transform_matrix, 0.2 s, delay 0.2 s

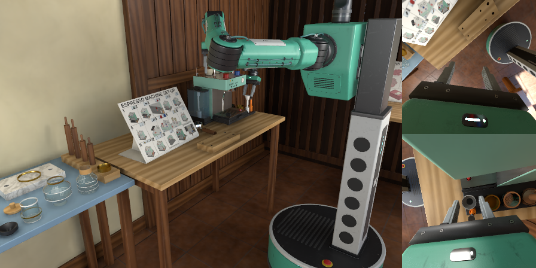R 666 -277 143, -1 42 -91, 100 1 -1, 46. L 454 361 405, 1 0 -100, -76 -65 -1, 64. Base. Camera -387 1460 628, 60 -72 -35, -77 -64 -2
right matrix: -0.002 1.000 -0.013 0.666 0.906 0.007 0.424 -0.277 0.424 -0.011 -0.906 0.143; gripper: 0.046
left matrix: 0.645 -0.764 0.011 0.454 -0.764 -0.645 -0.003 0.361 0.009 -0.006 -1.000 0.405; gripper: 0.064
base: 0.000 0.000 0.000

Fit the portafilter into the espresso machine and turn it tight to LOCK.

right matrix: -0.002 1.000 -0.012 0.666 0.905 0.007 0.425 -0.289 0.425 -0.010 -0.905 0.170
left matrix: 0.645 -0.764 0.011 0.453 -0.764 -0.645 -0.003 0.361 0.009 -0.006 -1.000 0.406
